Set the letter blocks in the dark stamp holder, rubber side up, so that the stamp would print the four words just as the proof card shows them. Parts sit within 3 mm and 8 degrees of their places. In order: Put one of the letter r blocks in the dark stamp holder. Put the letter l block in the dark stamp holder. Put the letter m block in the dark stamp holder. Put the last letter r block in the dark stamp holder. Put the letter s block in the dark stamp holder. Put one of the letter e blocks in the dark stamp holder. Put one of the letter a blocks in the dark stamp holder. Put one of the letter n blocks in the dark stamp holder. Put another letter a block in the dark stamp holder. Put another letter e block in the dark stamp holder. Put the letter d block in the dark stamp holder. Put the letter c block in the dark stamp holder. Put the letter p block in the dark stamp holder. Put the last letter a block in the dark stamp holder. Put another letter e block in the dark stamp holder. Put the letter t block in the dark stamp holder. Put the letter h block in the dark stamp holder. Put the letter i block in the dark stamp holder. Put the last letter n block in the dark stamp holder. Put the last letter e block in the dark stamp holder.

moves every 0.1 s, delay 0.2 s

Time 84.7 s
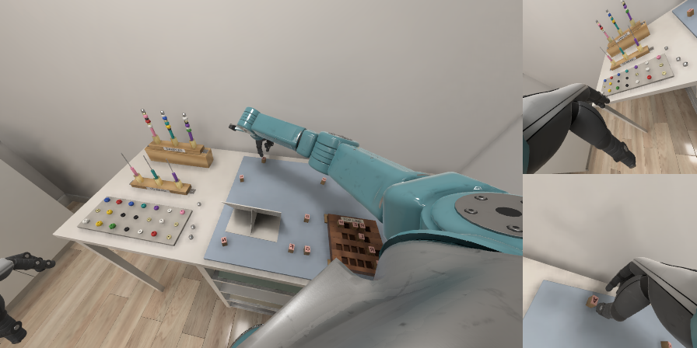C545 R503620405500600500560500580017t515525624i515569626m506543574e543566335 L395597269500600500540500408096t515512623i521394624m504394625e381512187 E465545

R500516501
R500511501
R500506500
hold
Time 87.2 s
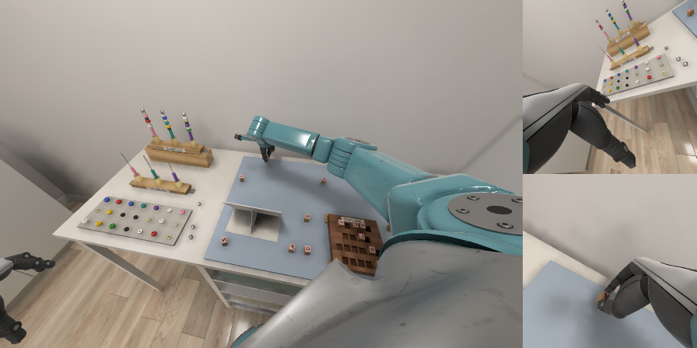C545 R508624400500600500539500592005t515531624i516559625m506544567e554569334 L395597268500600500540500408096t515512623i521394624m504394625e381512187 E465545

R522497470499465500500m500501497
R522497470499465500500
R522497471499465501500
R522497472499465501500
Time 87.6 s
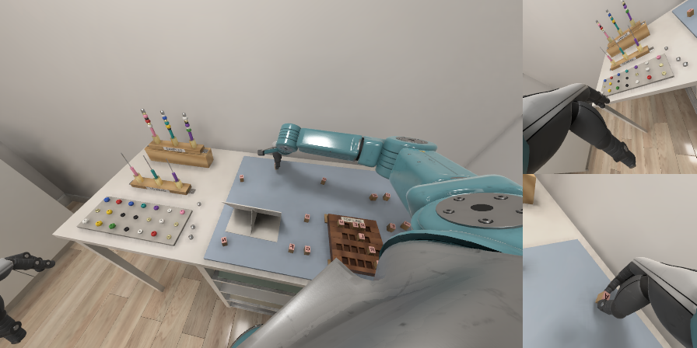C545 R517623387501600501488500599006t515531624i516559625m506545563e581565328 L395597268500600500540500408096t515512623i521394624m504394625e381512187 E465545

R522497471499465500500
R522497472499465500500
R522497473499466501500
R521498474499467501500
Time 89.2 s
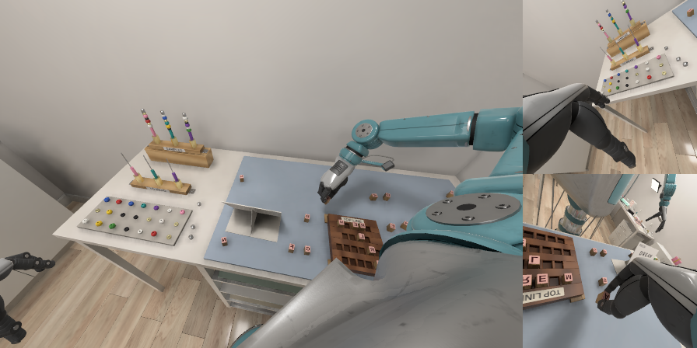C545 R555616338501600500418500443006t515531624i516559625m506545563e612534308 L395597268500600500540500408096t515512623i521394624m504394625e381512187 E465545

R520500475499468500500
R517500479499473500500
R513501483499479499500
R509502488500485499500
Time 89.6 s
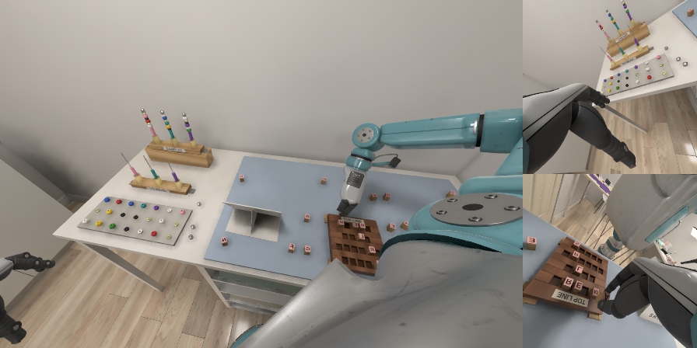C545 R564616327500600500455500411006t515531624i516559625m506545563e613533306 L395597269500600500540500408096t515512623i521394624m504394625e381512187 E465545

R506503493500491500500
R503504497500496500500
R501504499
hold
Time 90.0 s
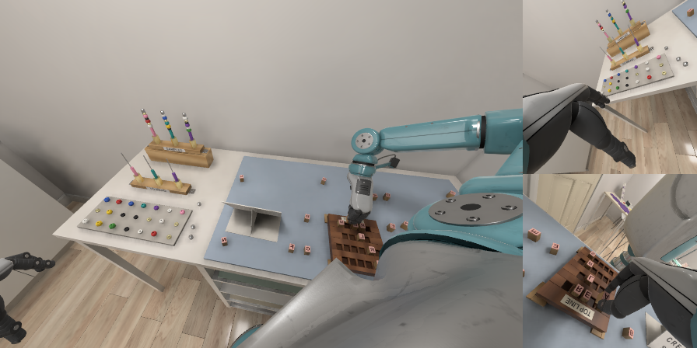C545 R568617322501600500473500404006t515531624i516559625m506545563e613533305 L395597268500600500540500408096t515512623i521394624m504394625e381512187 E465545

R500501500
hold
hold
R500504500500501500500
R501508499500502500500
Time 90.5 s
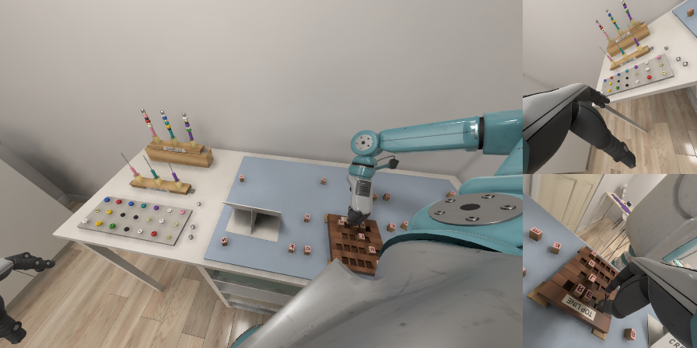C545 R568618322501600500474500404006t515531624i516559625m506545563e613533306 L395597268500600500540500408096t515512623i521394624m504394625e381512187 E465545

R501510499500502500500
R500510500
R500509500
R500508500
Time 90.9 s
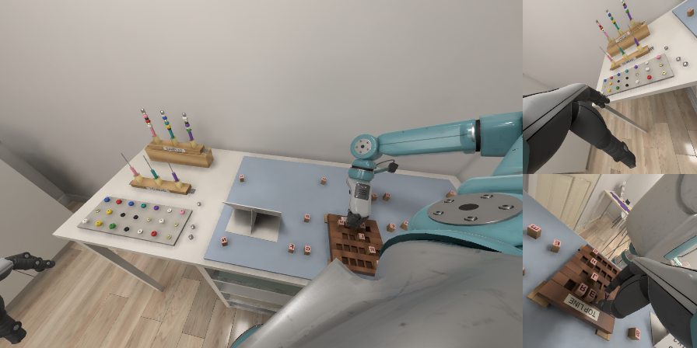C545 R568621322501600500471500404006t515531624i516559625m506545563e613534306 L395597268500600500540500408096t515512623i521394624m504394625e381512187 E465545

R500507500
R500507500
hold
hold
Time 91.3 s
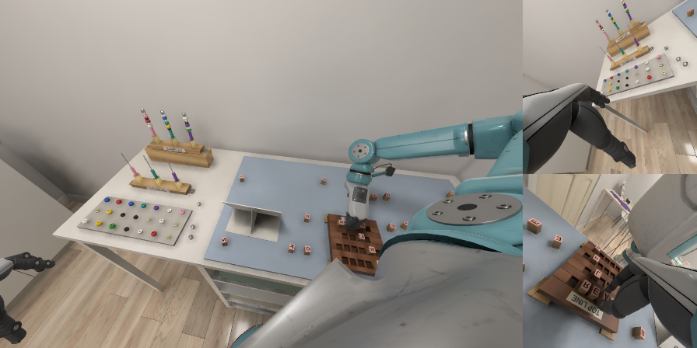C545 R568625322501600500471500404006t515531624i516559625m506545563e612535307 L395597268500600500540500408096t515512623i521394624m504394625e381512187 E465545

R500500500
hold
Rt501512497i502489497
Rt500504499i500496499
Rt500499500i500500499
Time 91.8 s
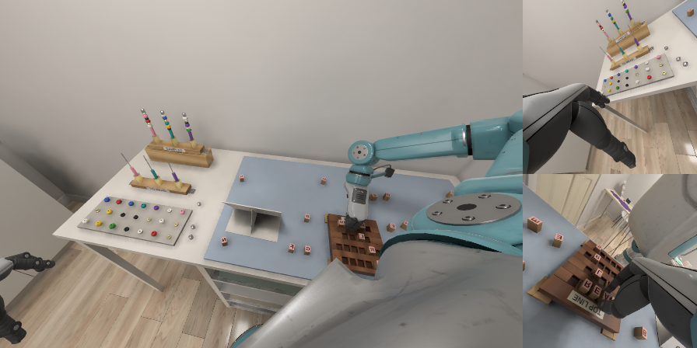C545 R568625322501600500471500404006t515531624i516559625m506545563e612536308 L395597268500600500540500408096t515512623i521394624m504394625e381512187 E465545

Rt500498500i500501500
Rt500498500i500502500
Rt500498500i500502500
Rt500498500i500502500
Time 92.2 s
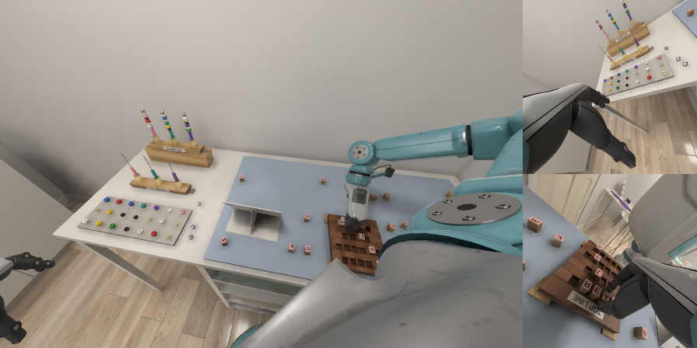C545 R568625322501600500471500404008t515529624i516561625m506545563e612536308 L395597268500600500540500408096t515512623i521394624m504394625e381512187 E465545

Rt500499500i499504500m500500502
Rm500499505
Rt500501500i500502500m500497506
R500499500m500499506
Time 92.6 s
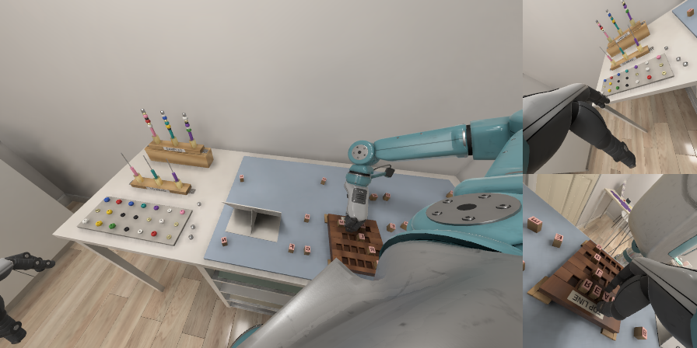C545 R568625322501600500471500404012t515527624i515564626m506545564e612536308 L395597268500600500540500408096t515512623i521394624m504394625e381512187 E465545

R500492500
R499484499m500501504
R493475496500499499500m500501503
R485469491500498499500m500500502
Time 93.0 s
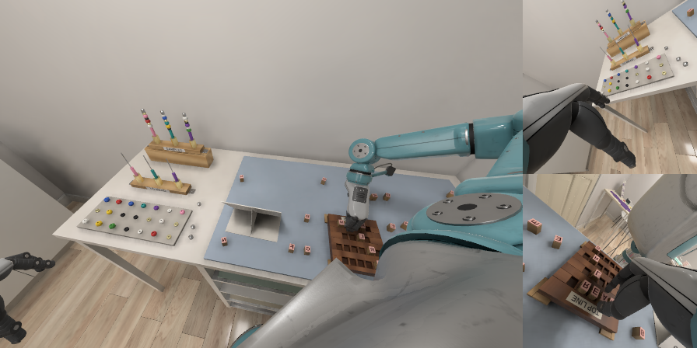C545 R568623322501600500471500404011t515528624i515566626m507543570e612535307 L395597268500600500540500408096t515512623i521394624m504394625e381512187 E465545

R474474485499496499500m500500502
R463483480499494498500
R454487476499492497500
R449487475499491497500
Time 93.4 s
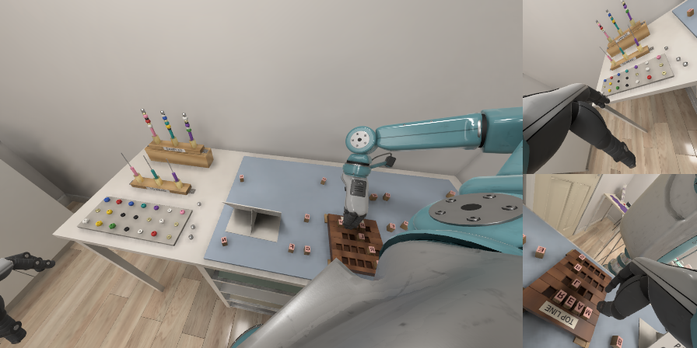C545 R560612317503600500476500403011t515528624i516566626m507543573e613532306 L395597269500600500540500408096t515512623i521394624m504394625e381512187 E465545

R446488476499490497500
R445489477499490497500e455545537
R444491479499490497500e441543537
R443493482499489496500e430539534
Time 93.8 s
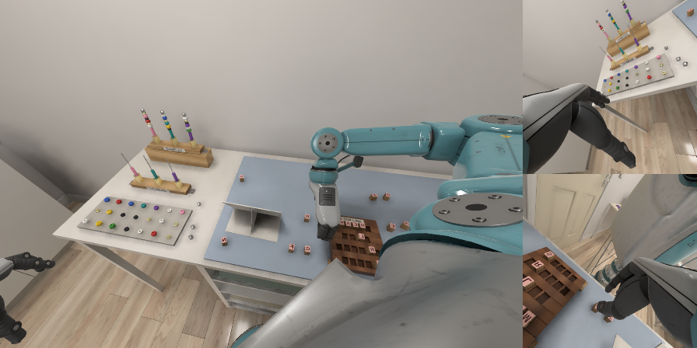C545 R537606306508600500490501401011t515528624i516566626m507543574e603547317 L395597269499600500540500408096t515512623i521394624m504394625e381512187 E465545

R441496485500488496500e421533527
R440498488500488496500e417524519
R440501492500487496500e417512512
R440505497500486496500e420498506
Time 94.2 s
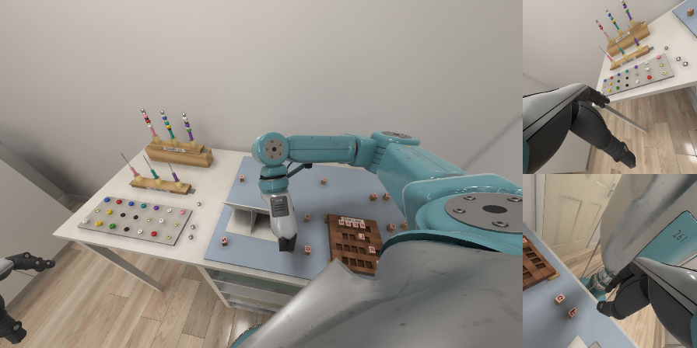C545 R512604299514599501507500400011t515528624i516566626m507543574e574564332 L395597269499600500540500408096t515512623i521394624m504394625e381512187 E465545

R440509503501485496500e424486501
R443513509502485496500e428478495
R450517514502487496500e437476490
R458519517502488497500e446481485
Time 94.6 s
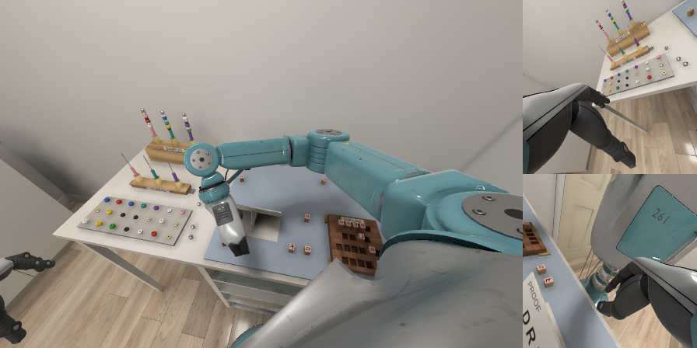C545 R487606299521598506528499404011t515528624i516566626m507543574e538564335 L395597268499600500540500408096t515512623i521394624m504394625e381512187 E465545

R469521516501491499500e459489484
R479520514501493500500
R488516509501496500500
R494511505501498500500
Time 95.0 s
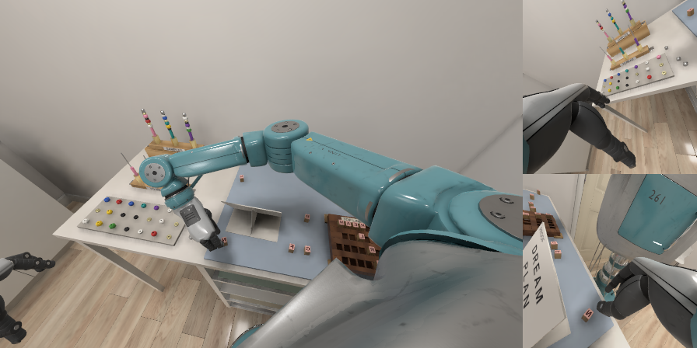C545 R471615306525596511543499410011t515528624i516566626m507543574e514557329 L395597269500600500540500408096t515512623i521394624m504394625e381512187 E465545

R497506502
R499503500
R500502500
hold
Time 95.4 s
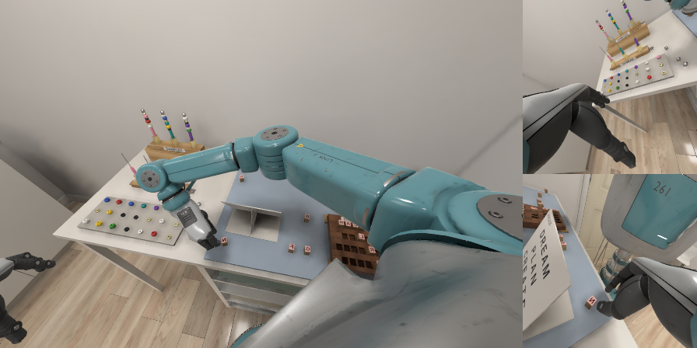C545 R468619308525596513546500411011t515528624i516566626m507543574e509558325 L395597269500600500540500408096t515512623i521394624m504394625e381512187 E465545

hold
hold
R504506502t500495500i500505500
R507513504499501500500
R508518505
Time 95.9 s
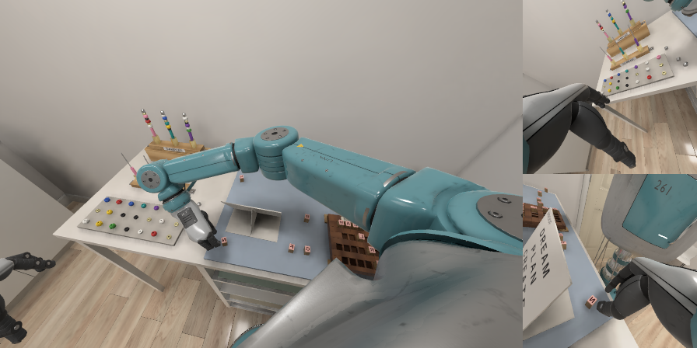C545 R468619308525596513546500411011t515528624i516566626m507543574e509558325 L395597269500600500540500408096t515512623i521394624m504394625e381512187 E465545

R507519504
R505515503
R503511501
hold
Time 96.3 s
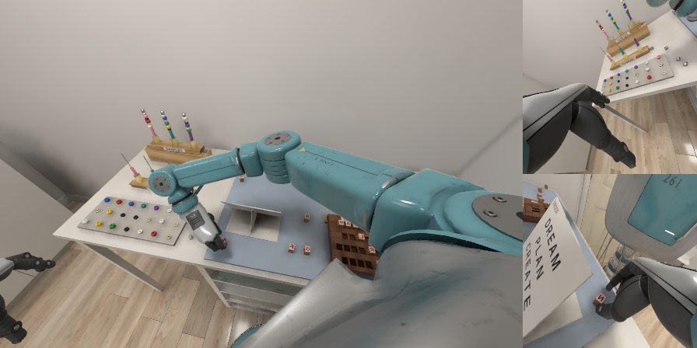C545 R471626309525596512545500411018t515524624i516570626m507543574e512562325 L395597269500600500540500408096t515512623i521394624m504394625e381512187 E465545

R500502500
R500500500
hold
Rt500503500i500497500
Rt500505500i500494500
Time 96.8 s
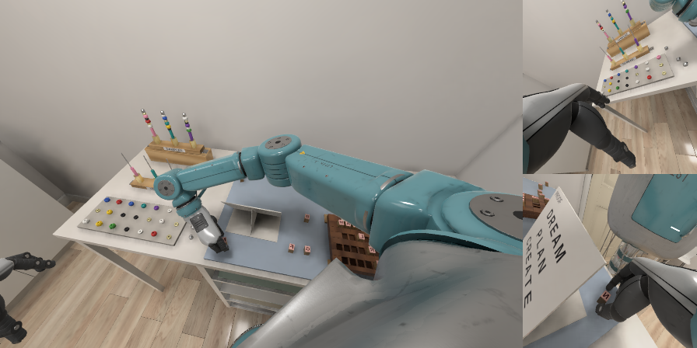C545 R472629310525596512545500411018t515524624i516570626m507543574e512563325 L395597269500600500540500408096t515512623i521394624m504394625e381512187 E465545

hold
Rt500504500i500494500
Rt500504500i500494500
Ri500494500
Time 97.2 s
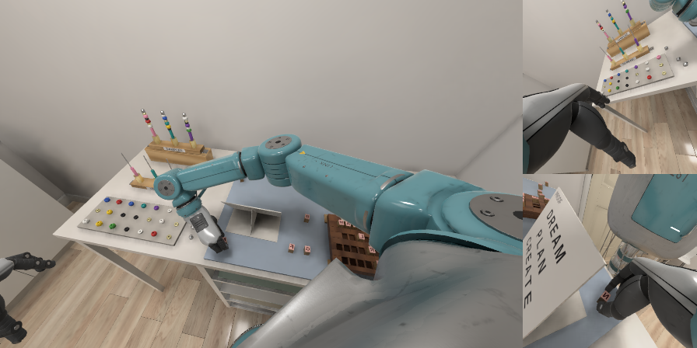C545 R472629310525596512545500411011t515528624i516565626m507543574e512563325 L395597269500600500540500408096t515512623i521394624m504394625e381512187 E465545

Rt500504500i501494500
Rt500502499i500495498
Rt501509497i502490496m500500498
Rt501515495i502486494m500500497
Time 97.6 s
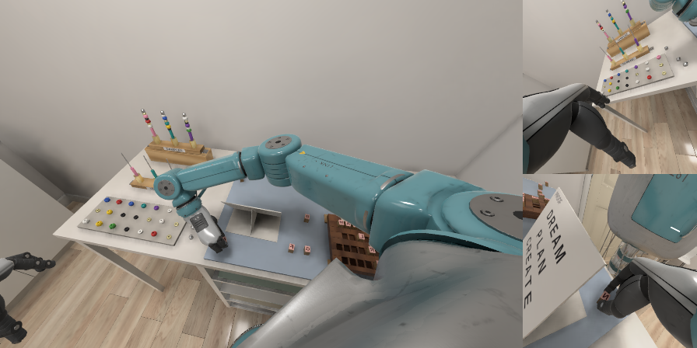C545 R472629310525596512545500411007t515530625i516560626m507543574e512563325 L395597269500600500540500408096t515512623i521394624m504394625e381512187 E465545

R500499500t501516495i502486495m500500497
R500492500m500500497
R501486499m500500497
R505489495500501500500t502515496m500500497e507492507
